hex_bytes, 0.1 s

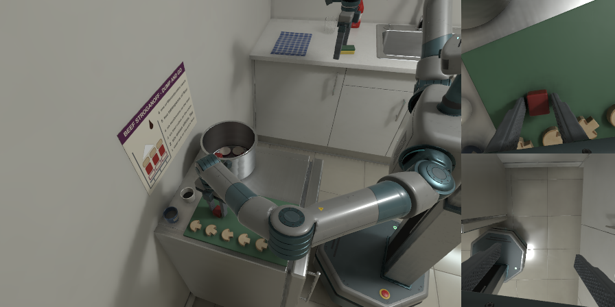R 436 596 1155, 0 100 0, 48 0 88, 128. L -126 905 557, 0 100 0, 85 0 -53, 46. Base. Camera 939, -6 73 68, 100 9 0

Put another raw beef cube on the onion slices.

8008008008008008000007F9803801800800800AAC800800800
